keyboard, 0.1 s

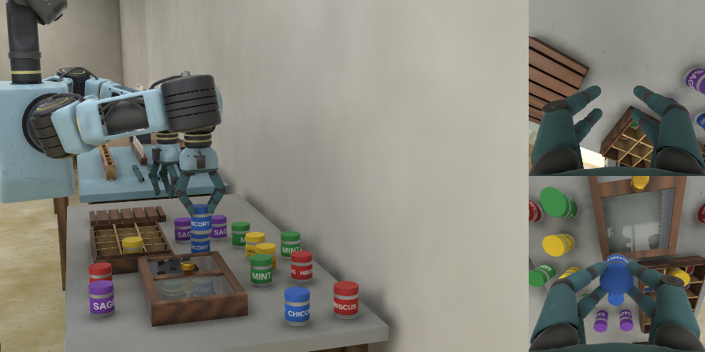R -145 352 1465, 1 100 -1, -99 1 -16, 25, tips 19 -21 130, 19 21 131, -19 21 130, -19 -21 131. L -265 396 1837, 0 100 0, 72 0 -70, 42, tips 19 30 131, 19 -29 131, -19 -29 131, -19 29 131. Base. Camera 502, 0 19 98, 100 1 0

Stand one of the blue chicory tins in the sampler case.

R> a18 w15 q1 x15
